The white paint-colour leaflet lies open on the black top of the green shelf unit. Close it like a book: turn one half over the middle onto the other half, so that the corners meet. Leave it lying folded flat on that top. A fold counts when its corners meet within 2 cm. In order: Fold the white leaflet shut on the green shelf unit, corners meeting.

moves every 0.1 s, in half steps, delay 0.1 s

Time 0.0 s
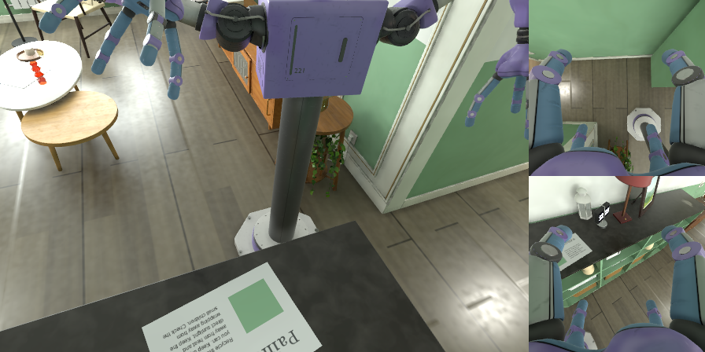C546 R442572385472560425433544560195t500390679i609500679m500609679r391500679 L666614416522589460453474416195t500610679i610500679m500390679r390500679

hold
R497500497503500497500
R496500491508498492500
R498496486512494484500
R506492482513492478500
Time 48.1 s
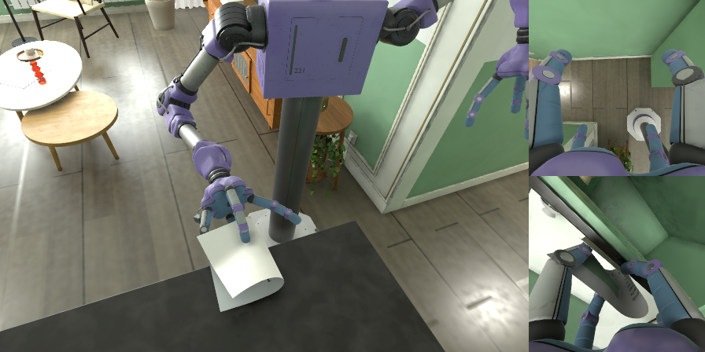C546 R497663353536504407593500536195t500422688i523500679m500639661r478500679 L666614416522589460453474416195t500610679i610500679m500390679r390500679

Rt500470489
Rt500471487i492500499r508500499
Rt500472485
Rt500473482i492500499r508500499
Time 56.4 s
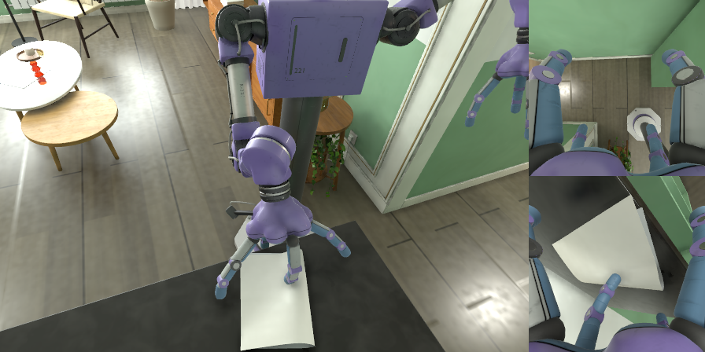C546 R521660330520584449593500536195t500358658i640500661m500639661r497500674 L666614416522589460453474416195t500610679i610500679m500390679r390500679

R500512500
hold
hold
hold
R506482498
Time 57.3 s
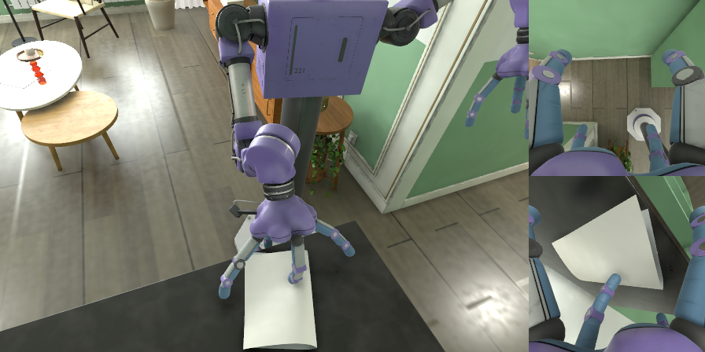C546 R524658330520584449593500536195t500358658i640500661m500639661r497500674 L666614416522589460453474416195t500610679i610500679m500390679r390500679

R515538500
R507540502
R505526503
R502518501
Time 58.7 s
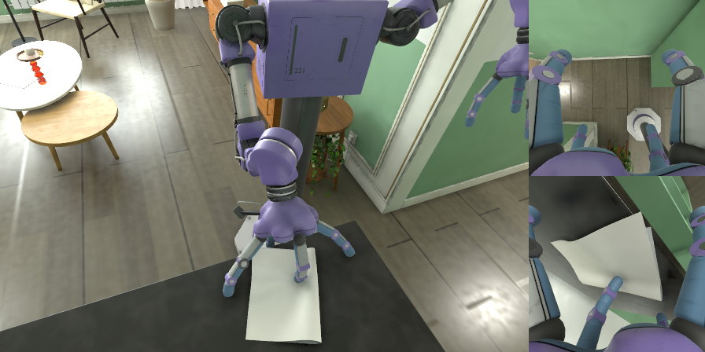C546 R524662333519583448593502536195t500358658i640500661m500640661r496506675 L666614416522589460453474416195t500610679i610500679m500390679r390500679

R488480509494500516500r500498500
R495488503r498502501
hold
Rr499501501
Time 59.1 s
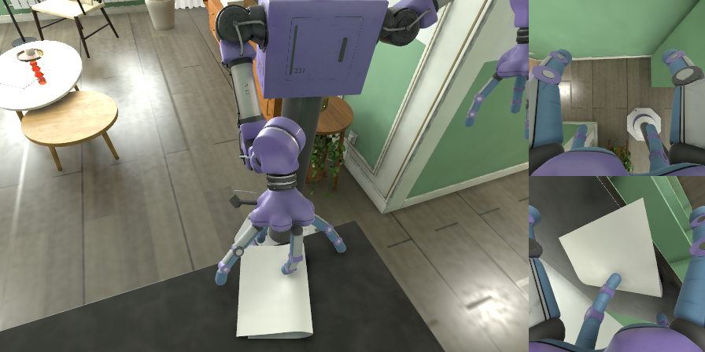C546 R520659335511583445593512536195t500358658i640500661m500640661r498499673 L666614416522589460453474416195t500610679i610500679m500390679r390500679

hold
R500500500
hold
hold
Rt500507506
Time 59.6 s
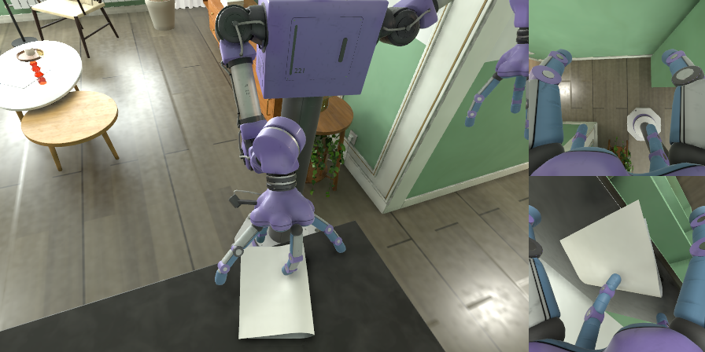C546 R520659335511583446593512536195t500358658i640500661m500640661r497500674 L666614416522589460453474416195t500610679i610500679m500390679r390500679

Rt500524517
Rt500525516
Rt500528515
Rt500529511
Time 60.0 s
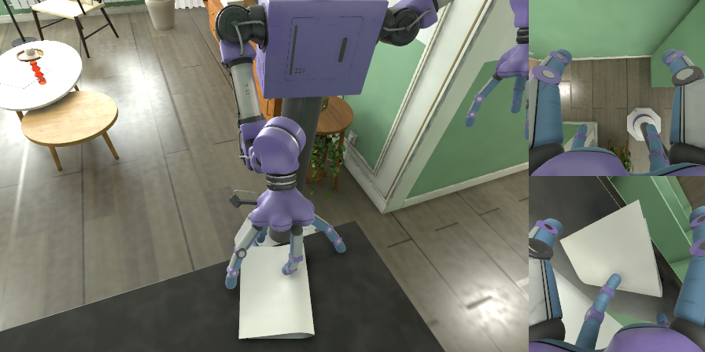C546 R520659335511583446593512536195t500382674i640500661m500640661r497500674 L666614416522589460453474416195t500610679i610500679m500390679r390500679

Rt500524508
Rt500516503
Rt500510501
Rt500509500
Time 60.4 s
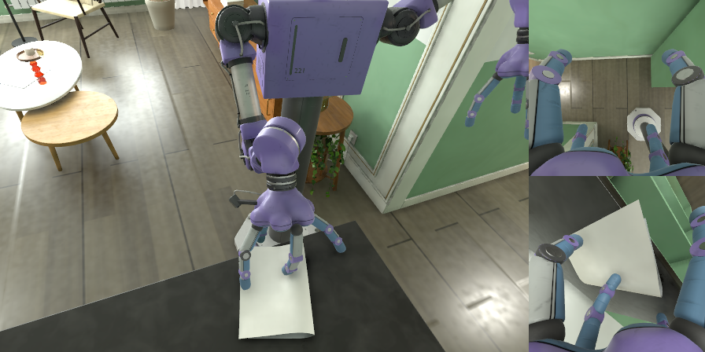C546 R520659335511583446593512536195t500410683i640500661m500640661r497500674 L666614416522589460453474416195t500610679i610500679m500390679r390500679

Rt500509499
Rt500508499
Rt500508498
Rt500509498
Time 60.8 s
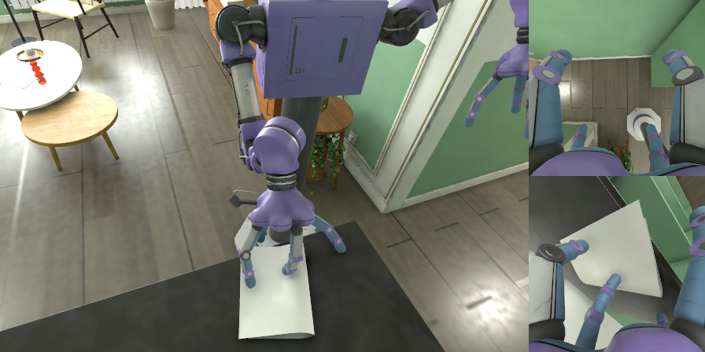C546 R520659335511583446593512536195t500422683i640500661m500640661r497500674 L666614416522589460453474416195t500610679i610500679m500390679r390500679

R500502500t500509498
R500508500503500495500t500509497
R498514501504500491500
R498516499503500489500
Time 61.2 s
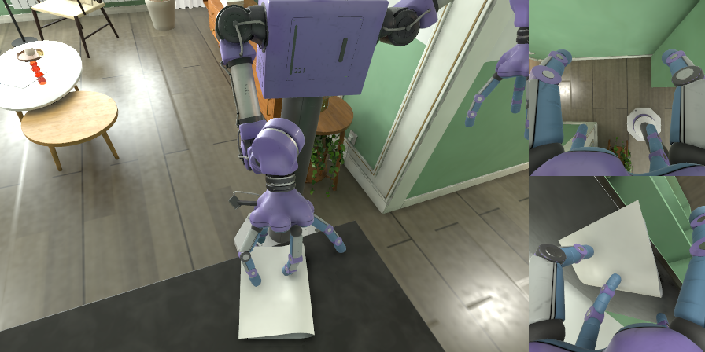C546 R520660335512584446593509536186t500434679i640500661m500640661r497500674 L666614416522589460453474416195t500610679i610500679m500390679r390500679

R500512500504500491500t500501500
R500506500
Rt500504499
R500508500501500498500t500508497
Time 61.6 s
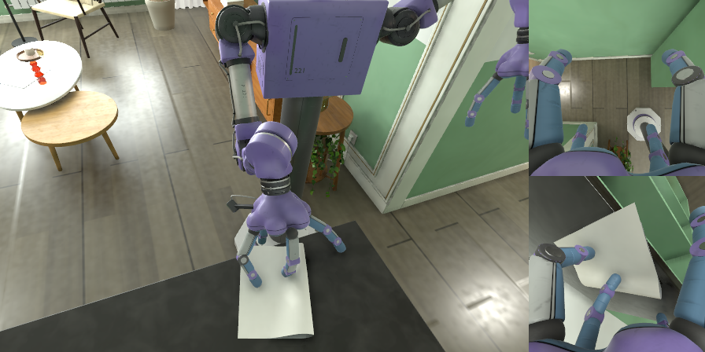C546 R520662335516584448593505536185t500435679i640500661m500640661r497500674 L666614416522589460453474416195t500610679i610500679m500390679r390500679

Rt500512496
Rt500513496
Rt500510497
Rt500503501
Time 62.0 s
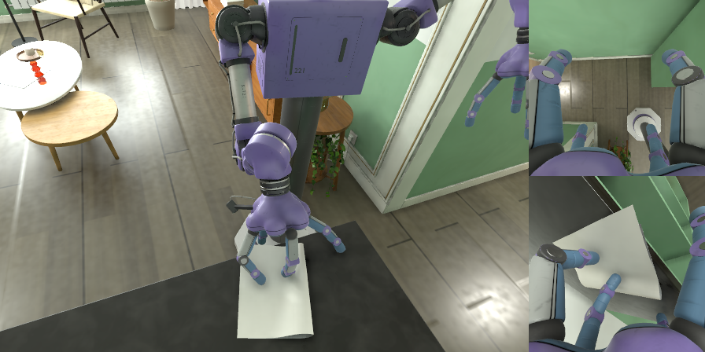C546 R520662335516584448593504536173t500447674i640500661m500640661r497500674 L666614416522589460453474416195t500610679i610500679m500390679r390500679

Rt500493504
Rt500483506
R499508498503500497500t500476506
R498512499503500495500t500472504
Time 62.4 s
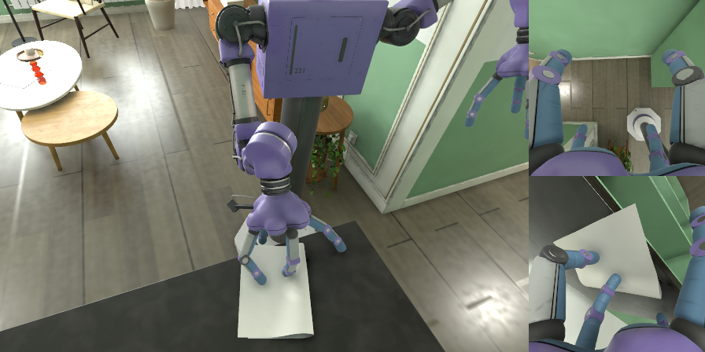C546 R521662336517583448593504536178t500442678i640500661m500640661r497500674 L666614416522589460453474416195t500610679i610500679m500390679r390500679

Rt500473502
Rt500482500
R499516496t500495499
Rt500499499
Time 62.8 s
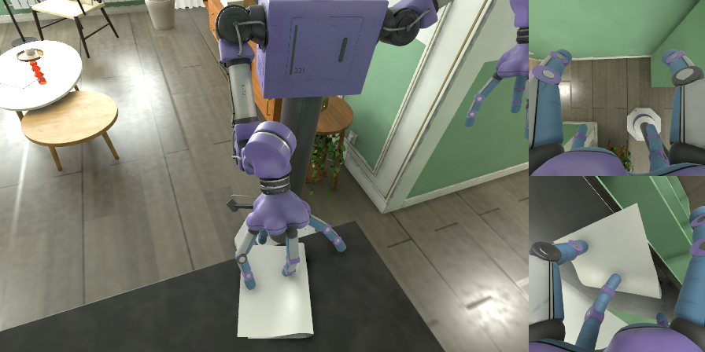C546 R520662336517583447593504536195t500420680i640500661m500640661r497500674 L666614416522589460453474416195t500610679i610500679m500390679r390500679

Rt500497499
R499512498t500480499
Rt500483499
hold
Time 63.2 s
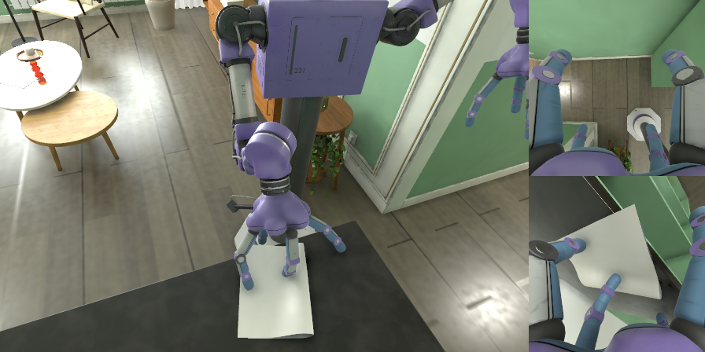C546 R520662336517583447593504536195t500411679i640500661m500640661r497500674 L666614416522589460453474416195t500610679i610500679m500390679r390500679

Rt500494500
Rt500501503
Rt500508504
Rt500510505
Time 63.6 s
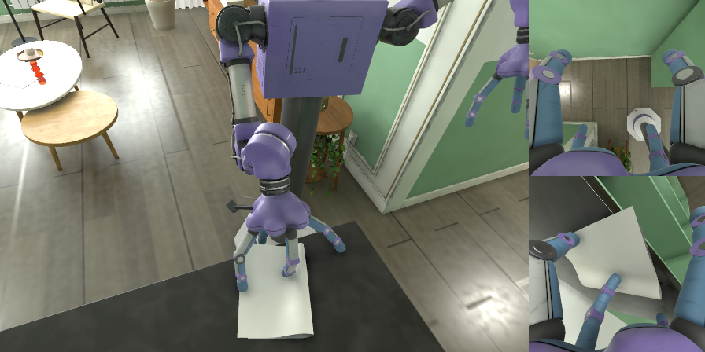C546 R520662336517583447593504536195t500404680i640500661m500640661r497500674 L666614416522589460453474416195t500610679i610500679m500390679r390500679

Rt500511504
Rt500511503
Rt500509500
Rt500507498
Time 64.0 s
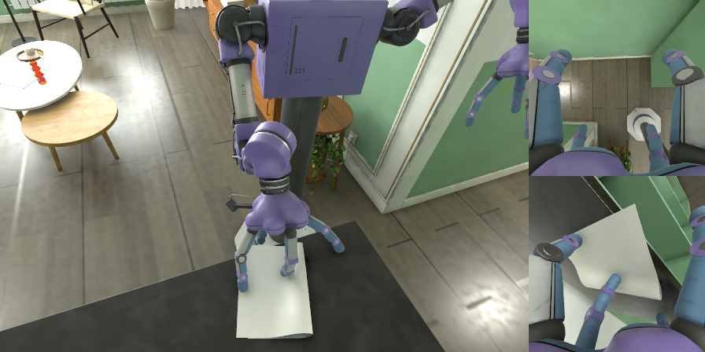C546 R519662336515583447593505535195t500408683i640500661m500640661r497500674 L666614416522589460453474416195t500610679i610500679m500390679r390500679

Rt500505496
Rt500505496
hold
Rt500506500
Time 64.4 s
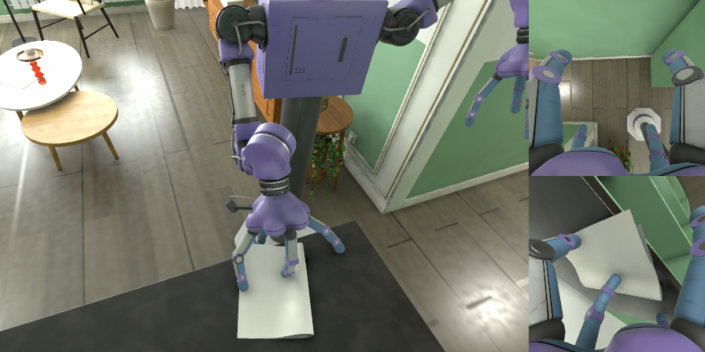C546 R520662335516583447593504536195t500408677i640500661m500640661r497500674 L666614416522589460453474416195t500610679i610500679m500390679r390500679

Rt500507504
Rt500513505
R502498499505500488500t500514505
R498488499511498479500t500514505
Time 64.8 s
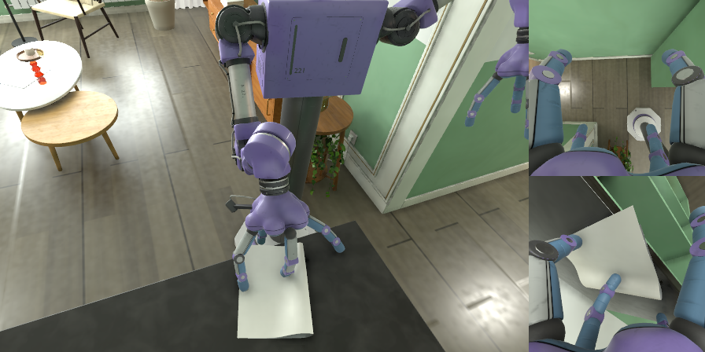C546 R520662336516583447593504536195t500409680i640500661m500640661r497500674 L666614416522589460453474416195t500610679i610500679m500390679r390500679

R493480496513498470500t500510504
R493480496514498467500t500501502
R497486497510498475500t500491499
Rt500482494
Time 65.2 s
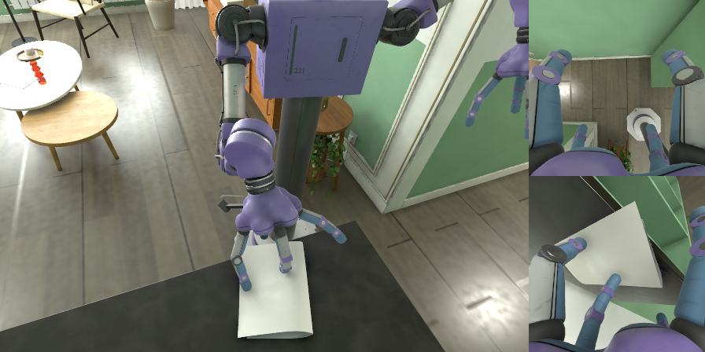C546 R519657335531583453592486536195t500415684i640500661m500640661r497500674 L666614416522589460453474416195t500610679i610500679m500390679r390500679

Rt500480492
Rt500484492
R500502500501500498500t500491494
Rt500505500
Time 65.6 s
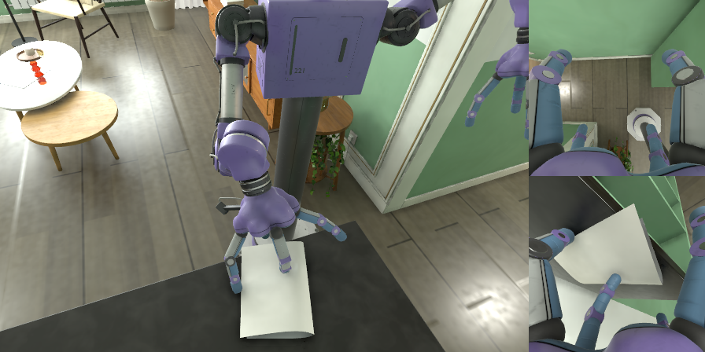C546 R519657335534582454592482536195t500394675i640500661m500640661r497500674 L666614416522589460453474416195t500610679i610500679m500390679r390500679

Rt500511503
Rt500510504
Rt500512506m500488508
Rt500512506m500485510
